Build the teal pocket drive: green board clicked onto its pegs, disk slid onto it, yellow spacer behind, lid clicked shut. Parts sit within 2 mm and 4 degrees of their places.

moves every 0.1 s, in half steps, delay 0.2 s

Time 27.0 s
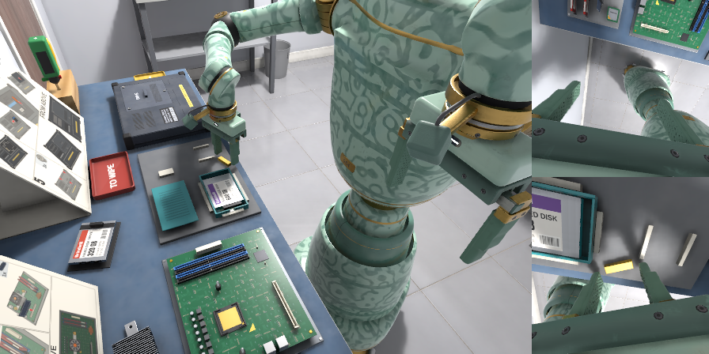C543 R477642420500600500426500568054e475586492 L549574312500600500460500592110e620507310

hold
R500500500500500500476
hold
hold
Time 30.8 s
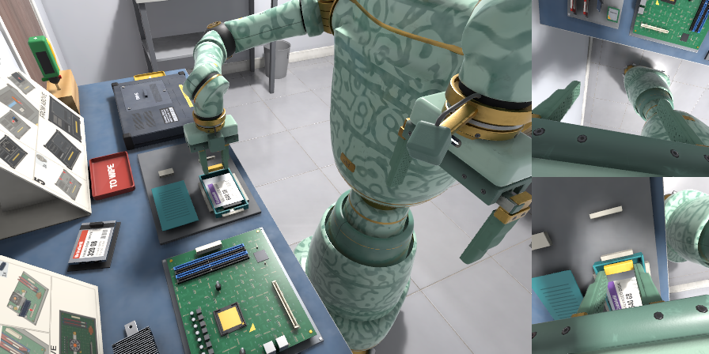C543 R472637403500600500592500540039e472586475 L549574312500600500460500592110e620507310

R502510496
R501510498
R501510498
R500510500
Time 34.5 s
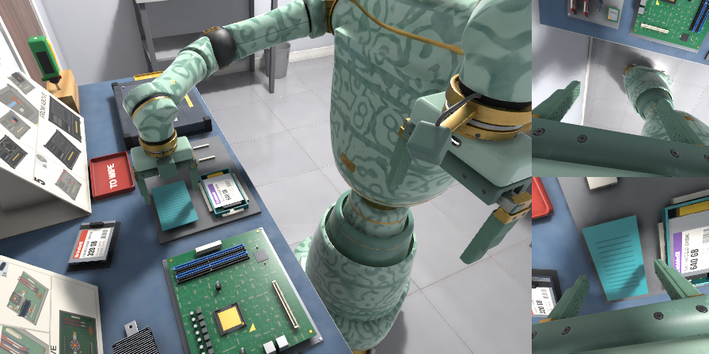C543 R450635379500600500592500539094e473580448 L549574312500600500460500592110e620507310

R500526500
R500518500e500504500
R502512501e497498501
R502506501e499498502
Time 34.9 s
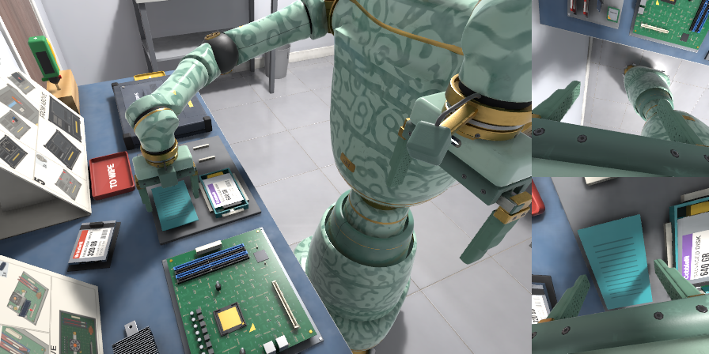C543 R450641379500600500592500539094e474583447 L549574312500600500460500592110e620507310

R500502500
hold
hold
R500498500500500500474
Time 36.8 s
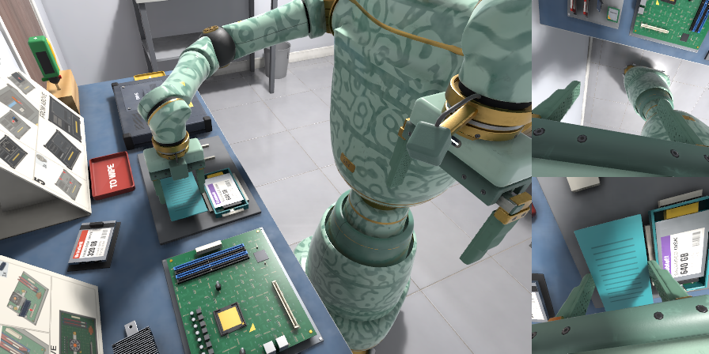C543 R459637383499600500592501539077e472582455 L549574312500600500460500592110e620507310

R530500515
R515500506
hold
hold
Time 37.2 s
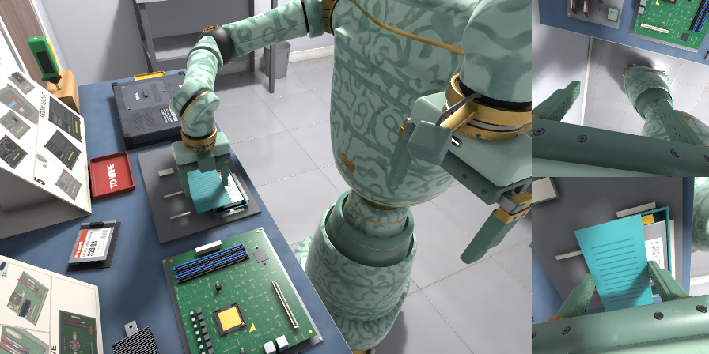C543 R469637387500600500592500539077e472583459 L549574312500600500460500592110e620507310

hold
R504500502
R509500504
R518500510501500498500
R523500512
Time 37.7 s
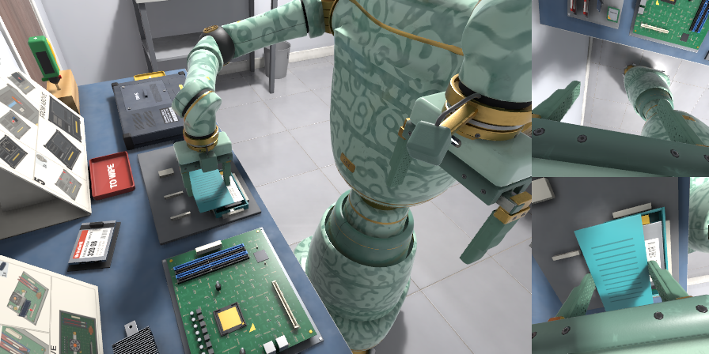C543 R470637387500600500592500539077e472584459 L549574312500600500460500592110e620507310

R523504512
R523506512
R520508509
R515508506503498499500
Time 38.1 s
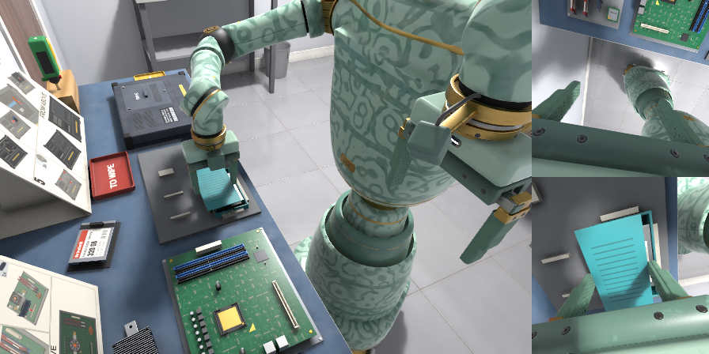C543 R474638389500600500592499539077e472585461 L549574312500600500460500592110e620507310

R507508503
R504508502500500500500
R502508501
R500506500
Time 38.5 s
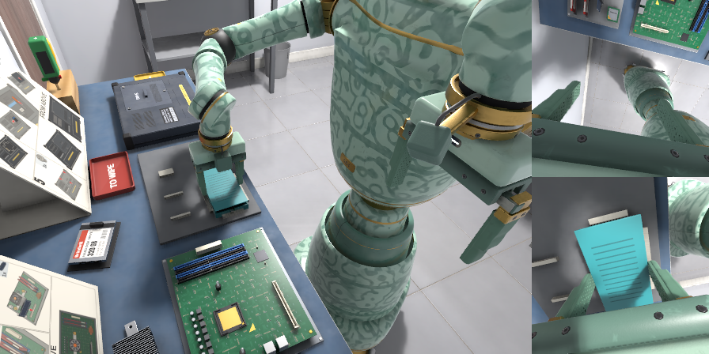C543 R477640390501600501592499540077e472586461 L549574312500600500460500592110e620507310

hold
R500502500
hold
hold
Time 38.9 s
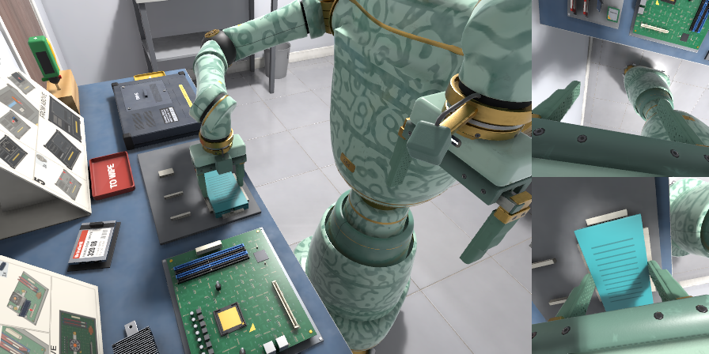C543 R477641390501600501592499540077e472587462 L549574312500600500460500592110e620507310

R500500500500500500510
R500500500500500500509
hold
hold
R502496501
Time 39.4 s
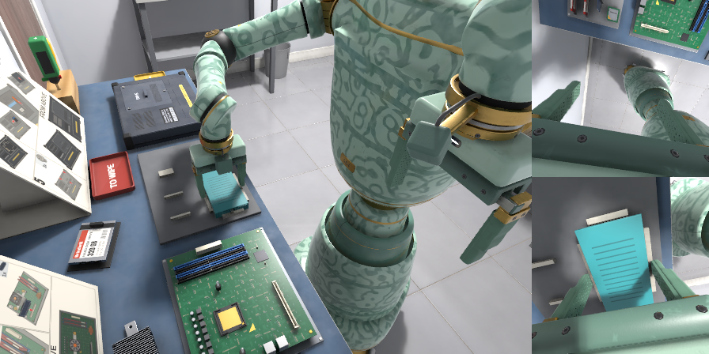C543 R477641390501600501592499540086e472587462 L549574312500600500460500592110e620507310

R502492501
R502484501
R500478500
R500480500500500500460
R499488502500500500460
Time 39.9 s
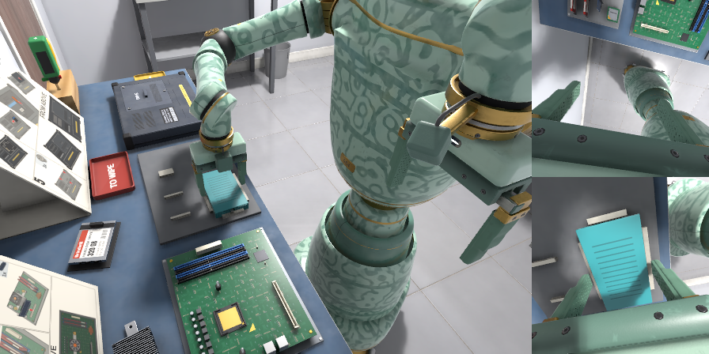C543 R477638390500600501592499540086e472585462 L549574312500600500460500592110e620507310

R499494502500500500469
R500494500499500502500
hold
hold
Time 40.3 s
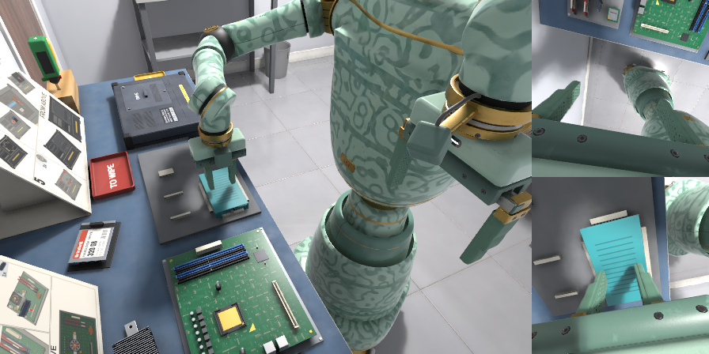C543 R477637390500600501592499540040e472584462 L549574312500600500460500592110e620507310

hold
R502504501
R502508501
R502512501
R501516503
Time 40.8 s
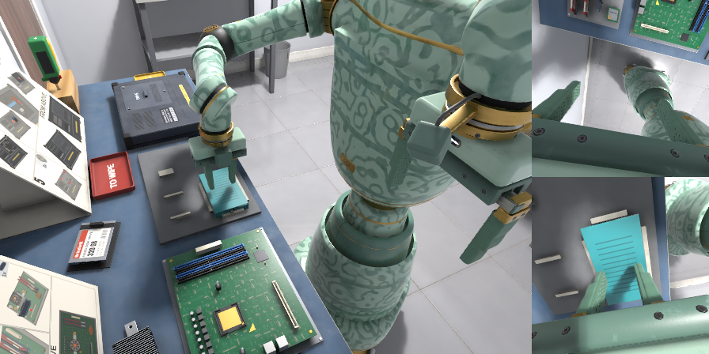C543 R477637390500600501592500540040e471584462 L549574312500600500460500592110e620507310

R501516503
R500514500
R500512500
R500514500
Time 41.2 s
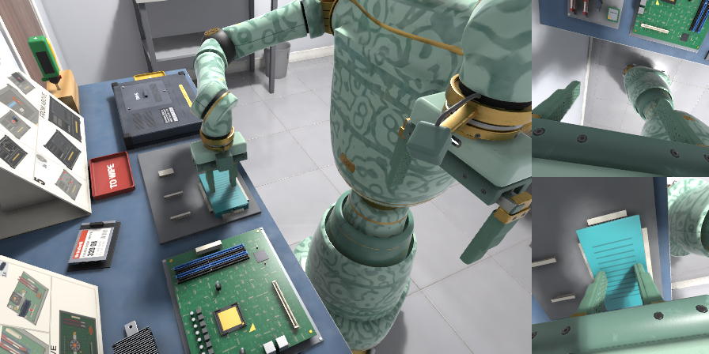C543 R477640391500600501592500540040e472586462 L549574312500600500460500592110e620507310

R500520500
R500526500
R500528500
R500528500
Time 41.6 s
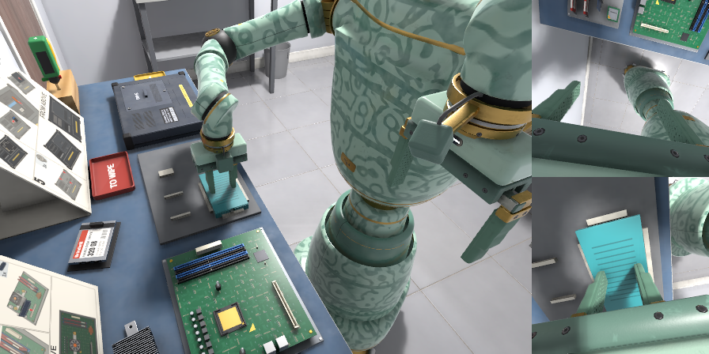C543 R477640390499600500592501540040e472587462 L549574312500600500460500592110e620507310

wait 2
R500522500
R500510500
R500484500
R502454501498500499540
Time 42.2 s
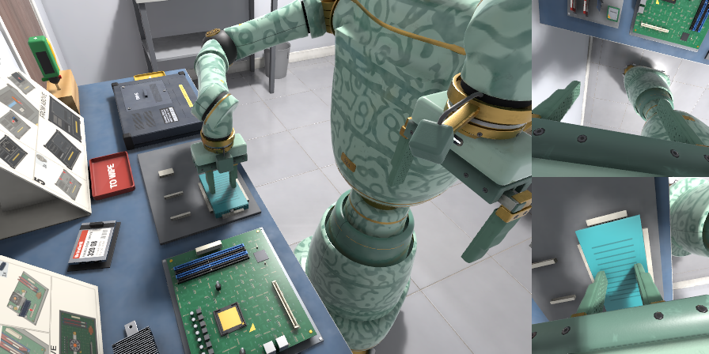C543 R477640391499600500592500540040e472587462 L549574312500600500460500592110e620507310

R511426505497500501540
R522418510500500500540
R534422517502500501537
R543430521
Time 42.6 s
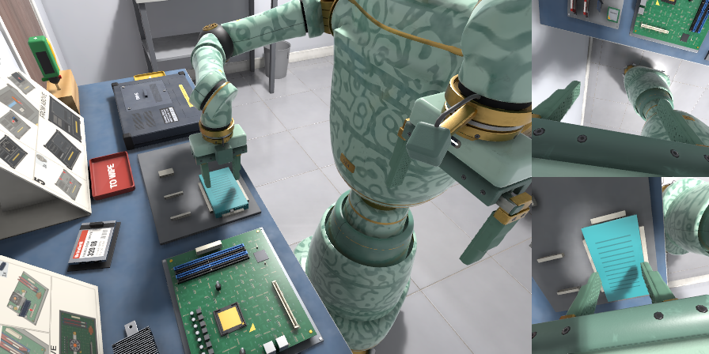C543 R478630391499600500592501540082e470580463 L549574312500600500460500592110e620507310

R536450518
R519470511501500498500
R507488503
hold
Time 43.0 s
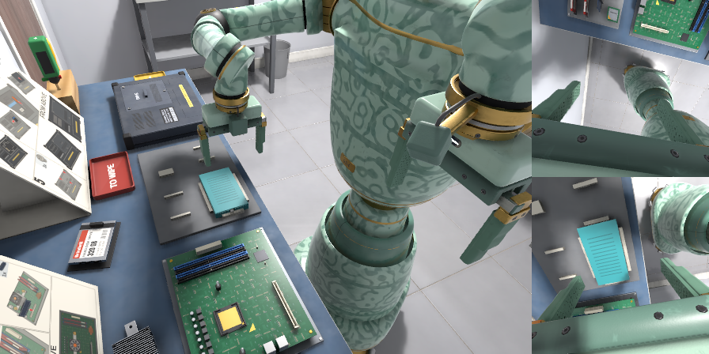C543 R486617394499600500592501540110e469574463 L549574312500600500460500592110e620507310

R502500501
hold
hold
hold
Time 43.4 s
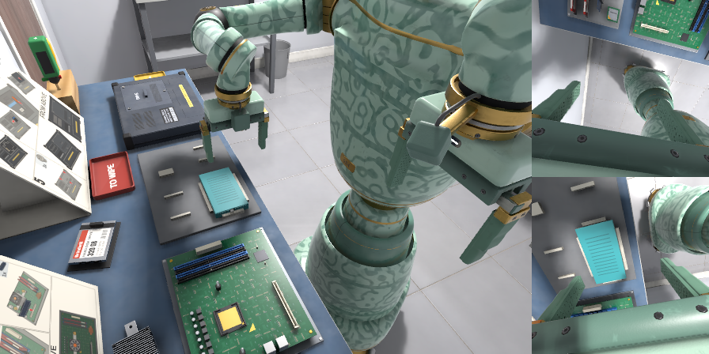C543 R486617394500600500592500540110e469574463 L549574312500600500460500592110e620507310

hold
hold
hold
hold
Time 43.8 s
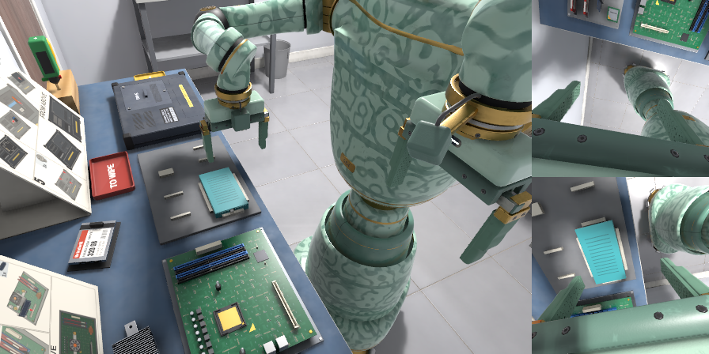C543 R486617394500600500592500540110e469574463 L549574312500600500460500592110e620507310

hold
hold
hold
hold
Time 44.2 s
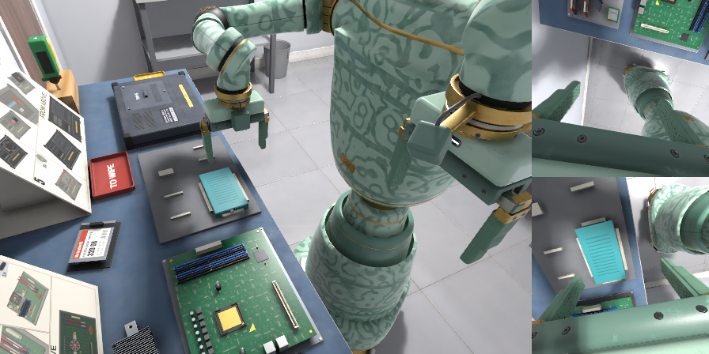C543 R486617394500600500592500540110e469574463 L549574312500600500460500592110e620507310

done
